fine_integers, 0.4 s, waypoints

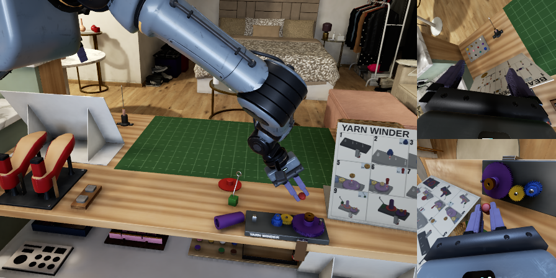R 414 -570 103, 19 -56 -81, -43 69 -58, 19. L 532 335 411, 51 24 -83, -34 -83 -45, 94. Base. Camera -446 -650 661, 83 36 -43, 41 -91 2
41374,-57012,10264,-7540,28472,-9535,1925,53239,33545,41065,-26150,6442,-6521,9400,0,0,0

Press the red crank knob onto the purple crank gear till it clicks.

40329,-59184,11479,-14186,27595,-10814,0,53243,33546,41073,-26147,6444,-6514,9400,4,4,2
